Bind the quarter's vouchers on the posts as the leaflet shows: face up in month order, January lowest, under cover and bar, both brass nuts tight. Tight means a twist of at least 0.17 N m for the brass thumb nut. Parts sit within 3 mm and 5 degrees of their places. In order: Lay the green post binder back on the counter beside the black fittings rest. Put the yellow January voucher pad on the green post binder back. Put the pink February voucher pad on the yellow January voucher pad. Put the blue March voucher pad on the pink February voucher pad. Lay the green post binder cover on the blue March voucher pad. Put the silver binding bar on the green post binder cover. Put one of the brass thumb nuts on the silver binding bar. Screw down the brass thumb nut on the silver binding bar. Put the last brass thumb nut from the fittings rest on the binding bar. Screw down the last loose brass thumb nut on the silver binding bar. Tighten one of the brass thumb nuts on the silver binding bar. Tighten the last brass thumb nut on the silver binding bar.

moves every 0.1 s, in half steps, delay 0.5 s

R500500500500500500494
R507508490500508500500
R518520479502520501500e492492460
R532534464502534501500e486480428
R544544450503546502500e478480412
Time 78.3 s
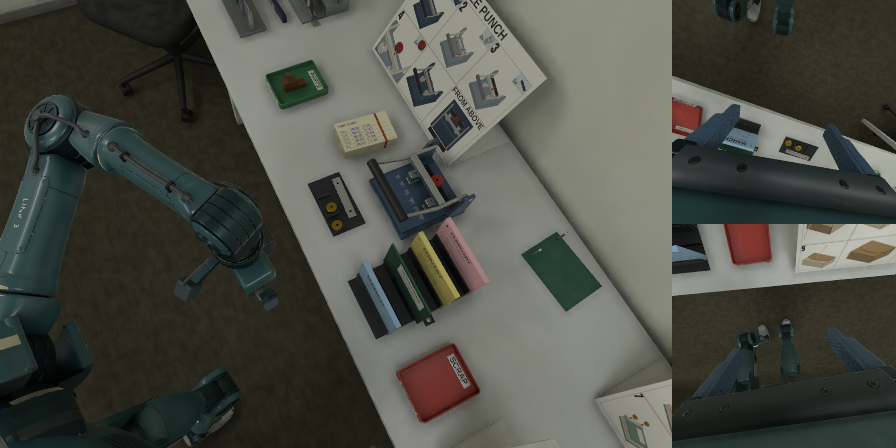C568 R530668218500600500554500416110e546646151 L477669294500600500445501584110e415633334

R550552442503554502500e471494411
R554554438503558502500e466504418
R552554439502556504500
R552552444502554504500
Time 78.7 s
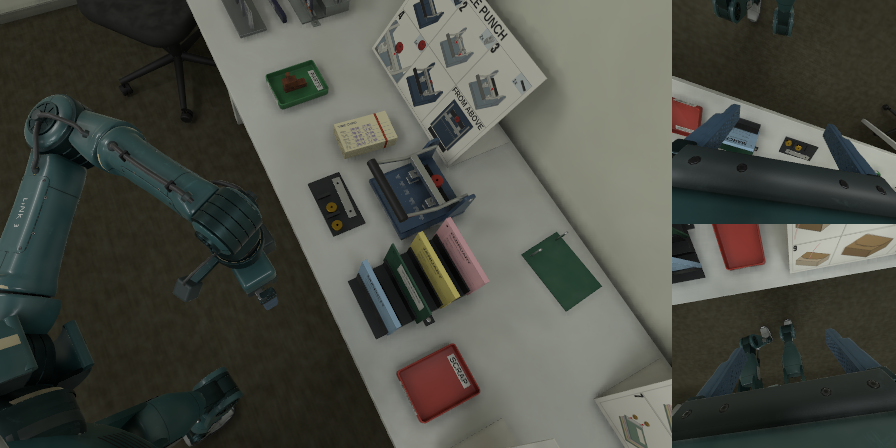C568 R534673214500600500542500409104e544645143 L477670294500600500445501584110e415633334

R543544452502546504500
R532532464502534501500
R519518477500520500500
R509508492500508500500
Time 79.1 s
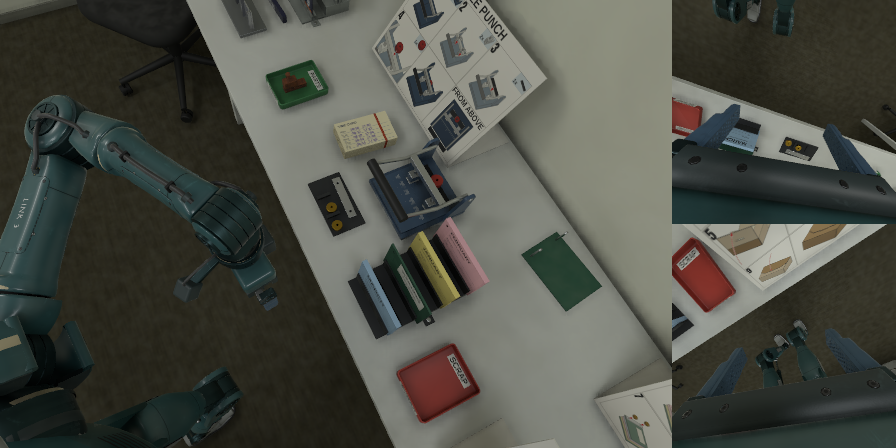C568 R545684201498600503501503400104e537645125 L477670294500600500445501584110e415633334

hold
hold
hold
R500494500e500492500 L500494500e500494500
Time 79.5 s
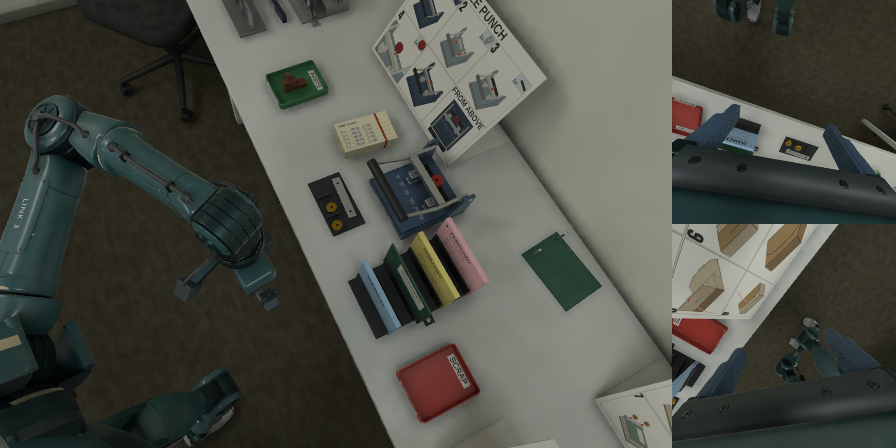C568 R553692193497600505475504403104e533647118 L477669294500600500445501584110e415633334

R500482500e500480500 L500482500e500480500
R500466500e500464500 L500466500e500466500
R498452499e500458500 L500454500e500458500
R500448500e500458500 L500448500e501454498
R500458500e502462501 L500458500e500460500
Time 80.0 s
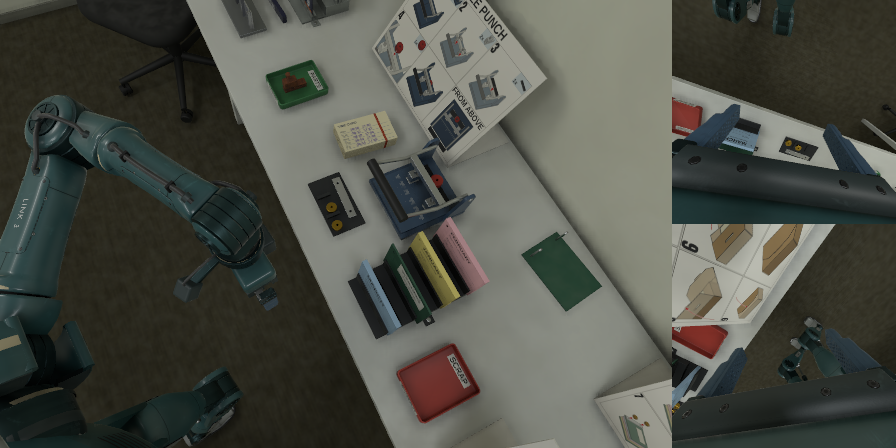C568 R553692193497600505474504403104e532646117 L477669294500600500445501584110e415633334

R500462500e500462500 L500462500e500462500
R500464500e500462500 L500464500e500464500
R500472500e500466500 L500472500e499468502
Re498478499 L500488500e499482502
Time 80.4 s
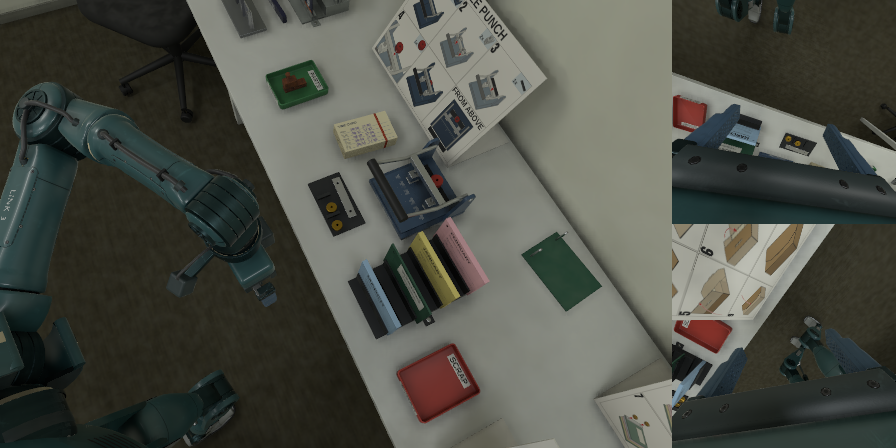C568 R553682193497600505474504403104e533638117 L477660294501600500445501584110e415624334

L500498500e500492500
R500500500
hold
hold
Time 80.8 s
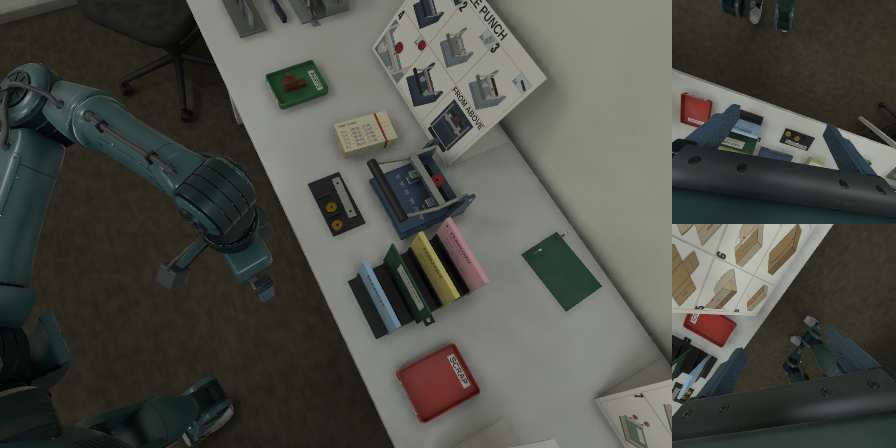C568 R553674193497600505474504403104e533630117 L477652294500600500445501584110e415616334

B501500501
B505501507
B514503518
B524505531
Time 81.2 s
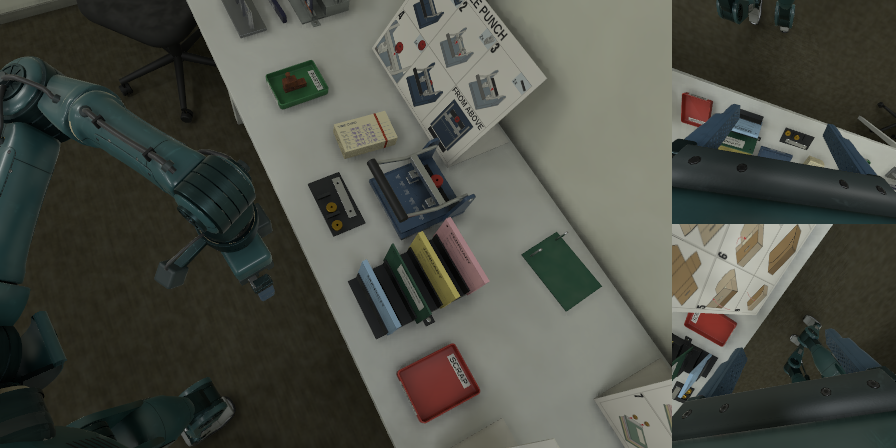C568 R553674193497600505474504403104e532629117 L477652294500600500445500584110e415615334

B533507543
B540509554
B546511562
B551512569
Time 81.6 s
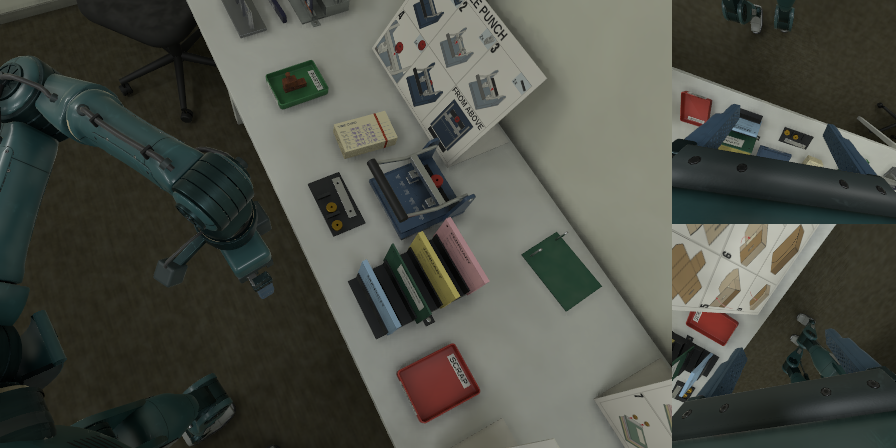C568 R555674197497600505477504403104e536629122 L477652296501600500443500582110e414615335

B555513573
B556514576
B557515576
B555514575
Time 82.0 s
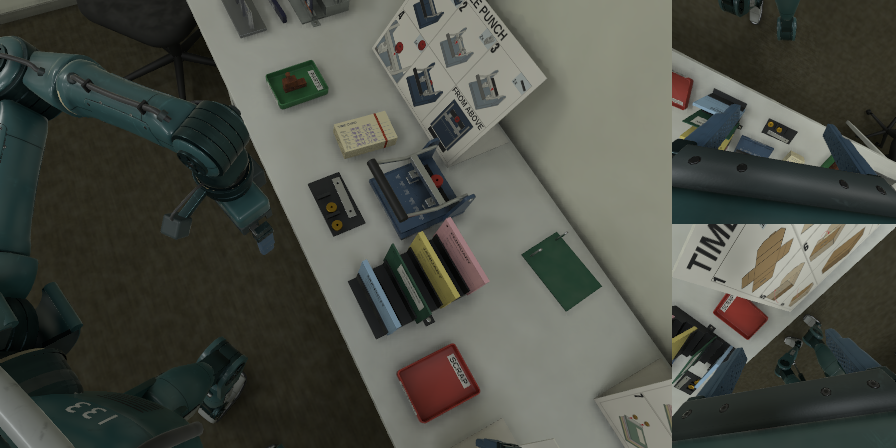C568 R566674230496600504492504400104e559629152 L473652316501600500431500573110e405615344

B553513571
B548512565
B543510558
B535508548
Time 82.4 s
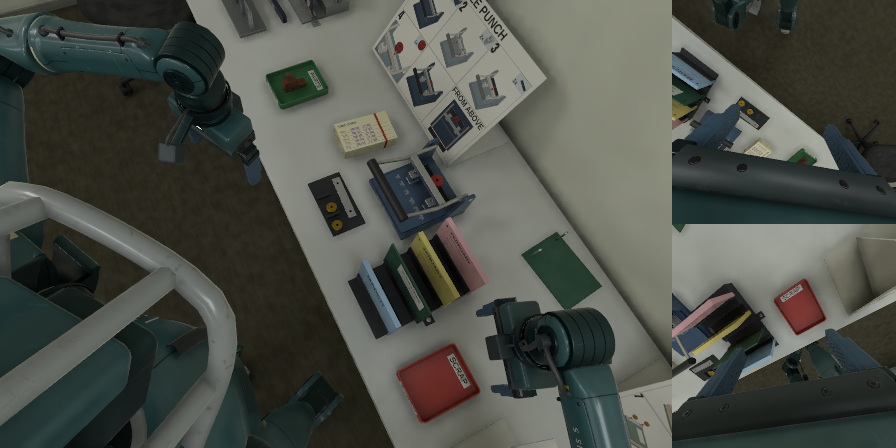C568 R572674280495600503515504401104e583629202 L463652343501600500417500555110e390615355

B527506537
B519504525
B510502513
hold
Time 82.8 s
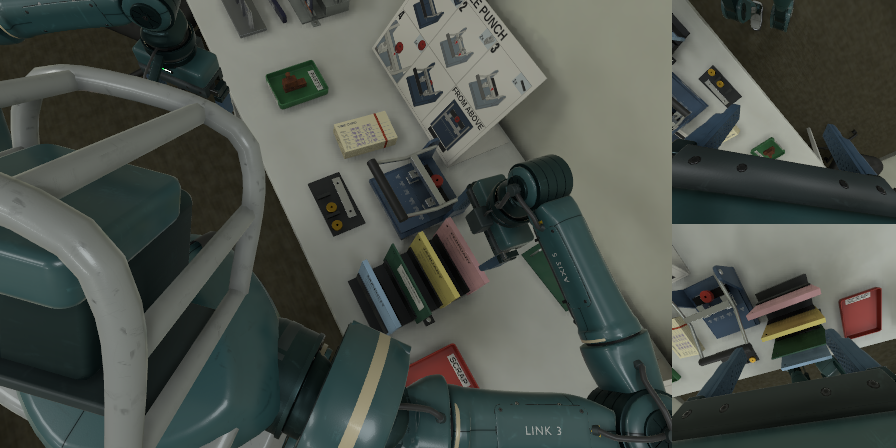C568 R568674324495600502534504406104e594629250 L449652364501600500407501538110e375615361

hold
hold
hold
hold
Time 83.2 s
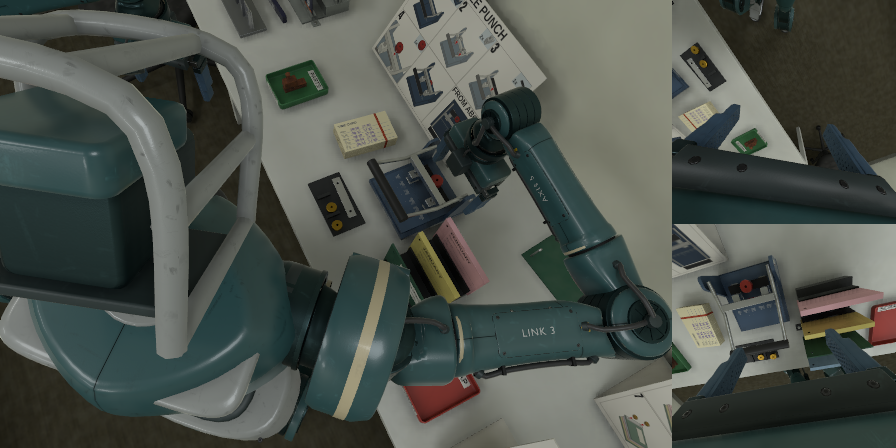C568 R564674342495600502542504409104e596629271 L441652372501600500405501530110e368615363

hold
hold
R520510497500512500500
R542522494500524500500
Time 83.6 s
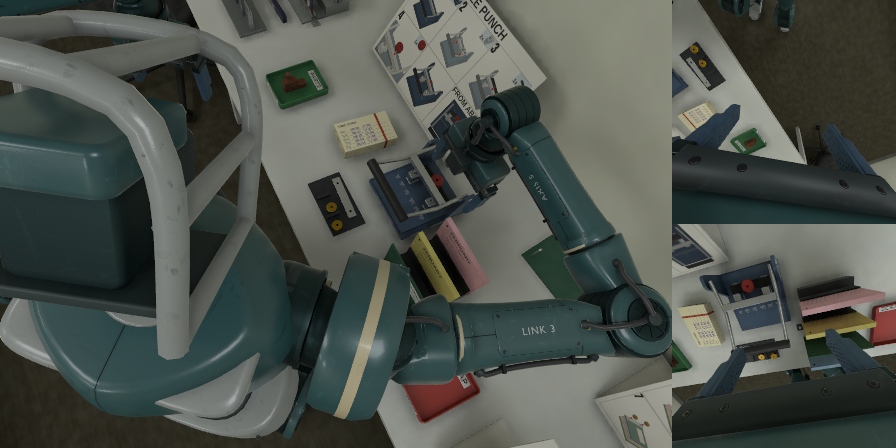C568 R564674341495600502542504409104e596629270 L441652371501600500405501530110e368615363

R564534490499534502500
R578542488499542502500
R586546489500548500500
R588546488500550500500
R588546488499550502500
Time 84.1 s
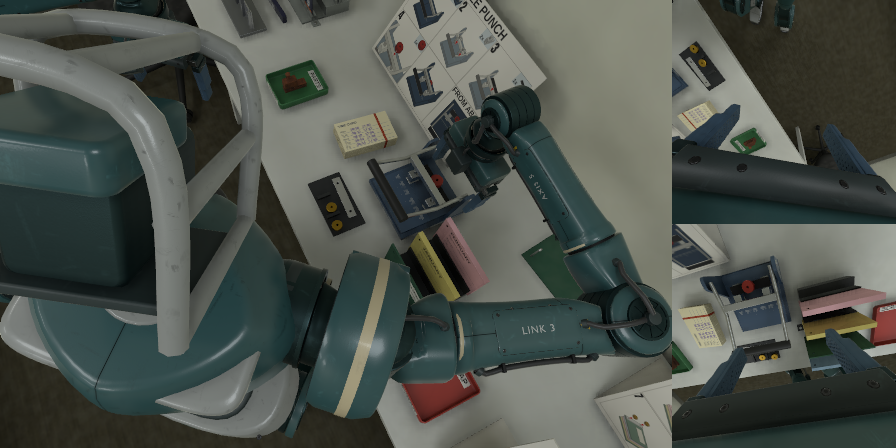C568 R567676341495600502536504407104e596629267 L441652372501600500405501530110e368615363

R588546488499550502500
R588548488500548500500
R589548487500548500500
R589546487500550500500
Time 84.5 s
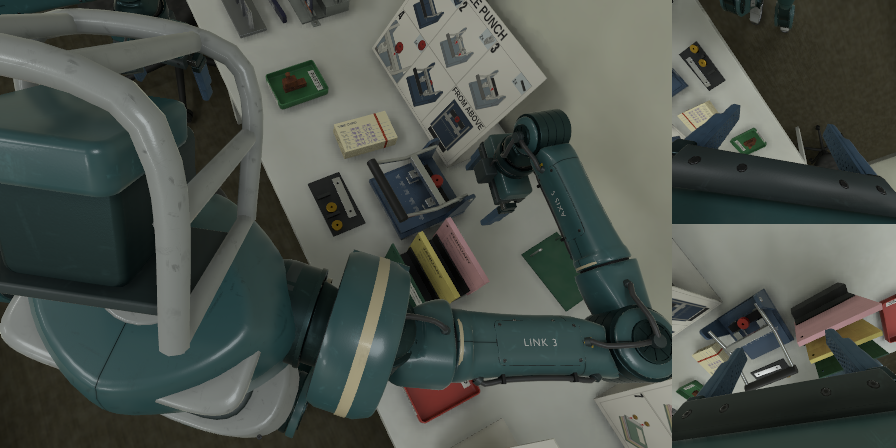C568 R584685339495600503504504400104e596630260 L441652371501600500405501530110e368615363

R588546488500550500500
R587546490500550503500
R587548490500548503500
R584544490500546500500
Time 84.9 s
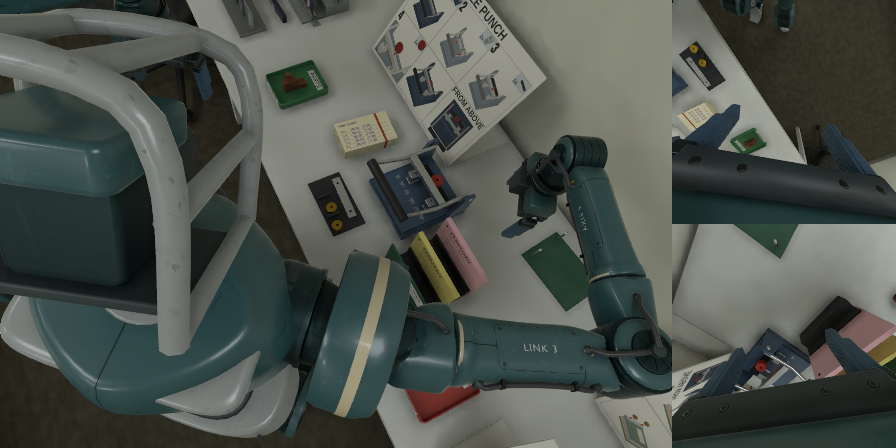C568 R603696336495600504468502405104e596631259 L441652371501600500405501530110e368615363

R577542490500542500500
R558534493500532500500
R541526495500522500500
R520514500500512500500
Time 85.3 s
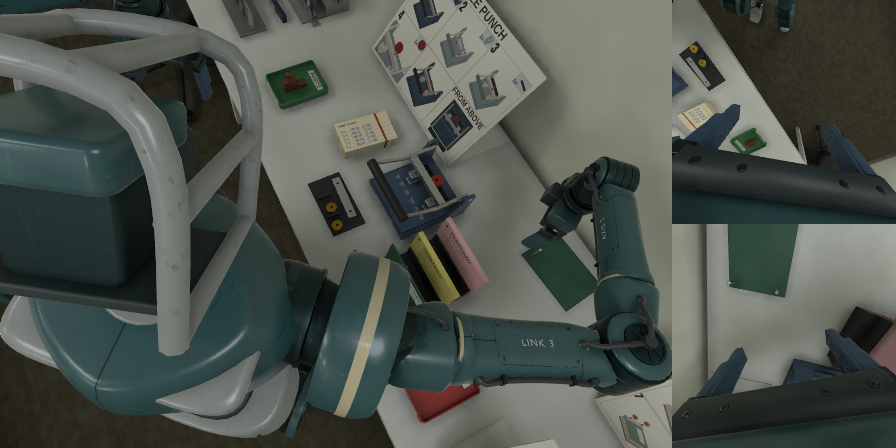C568 R622706334495600506435501424104e596635263 L441652371501600500405501530110e368615363

hold
hold
hold
R493520502e499498504
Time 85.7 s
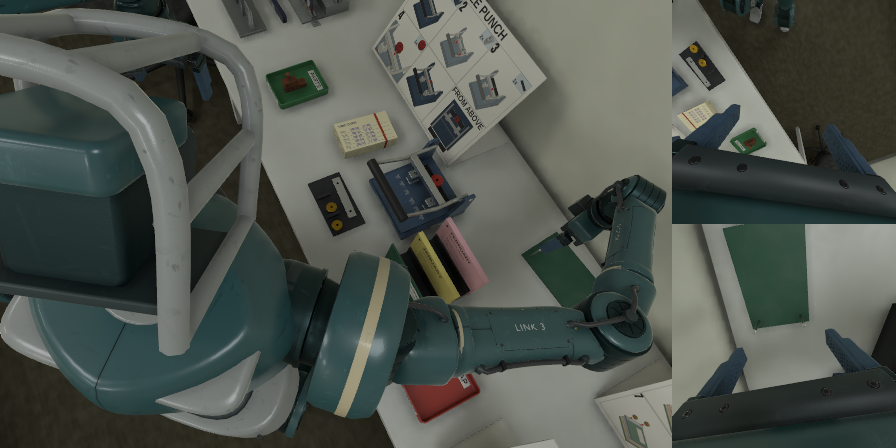C568 R637714331495600507416500445104e595639270 L441652371501600500405501530110e368615363

R485542504
R489560504500502500500
R496570502
R499562502
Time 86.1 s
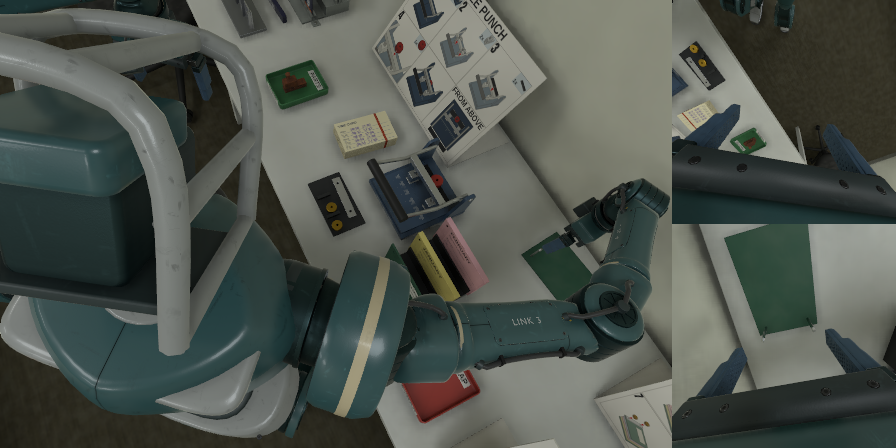C568 R638715331496600507415500448104e595640271 L441652371501600500405501530110e368615363

R500544500
R500522500
R500508500
hold
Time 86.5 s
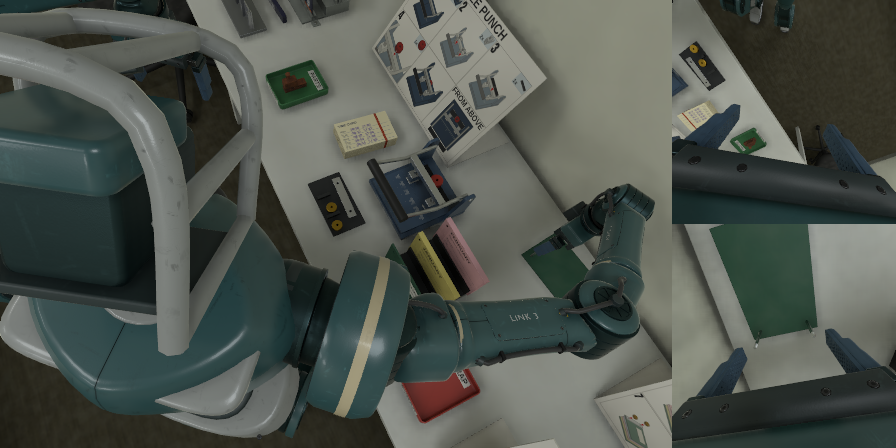C568 R637725332496600507414500449104e594644275 L441652371501600500405501530110e368615363

R500500500500500500460
R500498500500500500460
R500498500500500500460
R501500498500500500460
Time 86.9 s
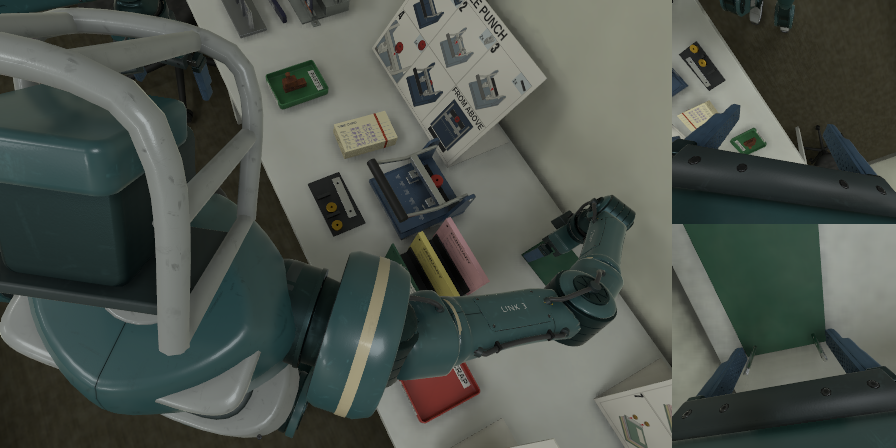C568 R636733332496600507414500449104e592647277 L441652371501600500405501530110e368615363

R500500500500500500490
R500500500500500500490
R500500500500500500490
hold
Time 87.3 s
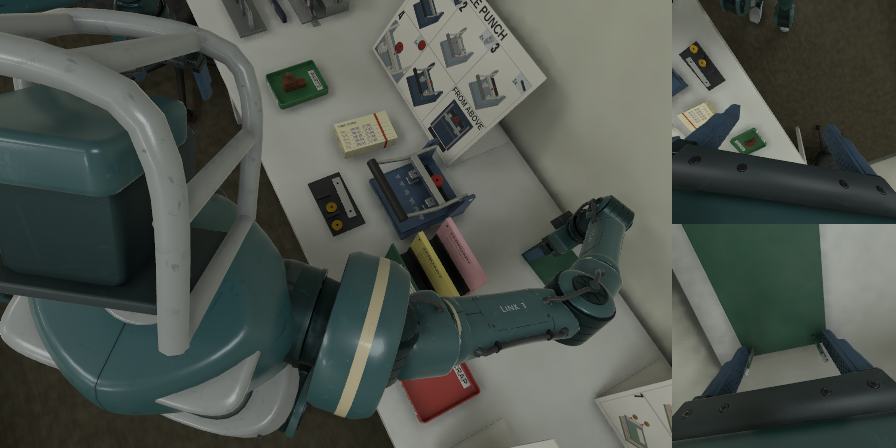C568 R636733332496600507414500449086e592647277 L441652371501600500405501530110e368615363

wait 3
R500486500
R500472500
R500454500
R497438500
R490422503500502500500
R481412506500508500500
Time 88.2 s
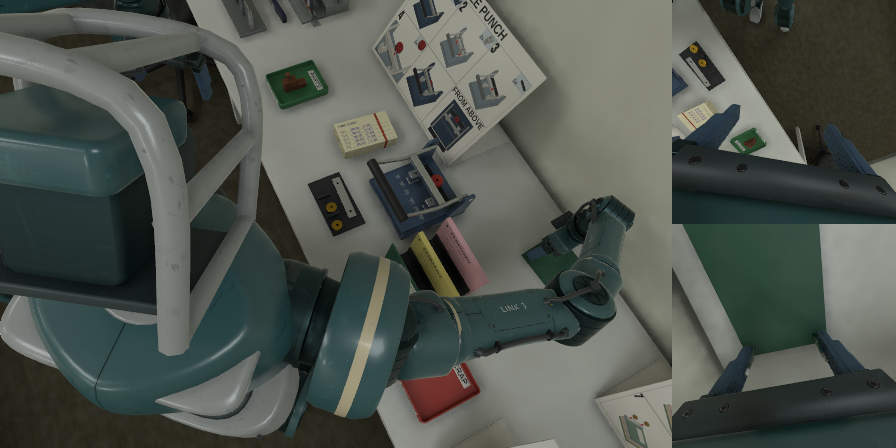C568 R636733332496600507414500449084e593646277 L441652371501600500405501530110e368615363

R463416510499516502500
R442424514499524502500
R427436518499528502500
R420444521499532502500
